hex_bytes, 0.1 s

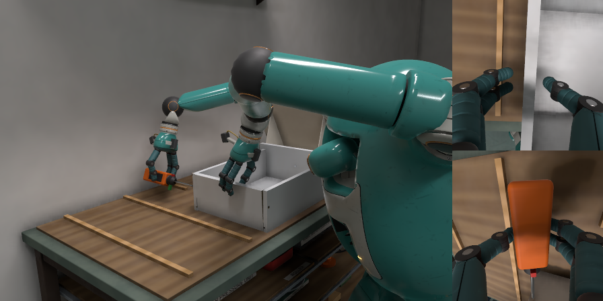R -227 398 1285, -21 95 -25, 61 32 72, 35, tips 0 -23 144, 12 30 147, -12 30 147. L 15 360 1071, -26 94 23, 65 -1 76, 41, tips 0 30 145, 12 -28 146, -12 -28 146. Base. Camera 480, -1 24 97, 100 3 0

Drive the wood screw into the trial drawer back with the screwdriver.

800800800800800800D69800800800800800800800800800800800800800800800BD0800800800800800800800800800800800800
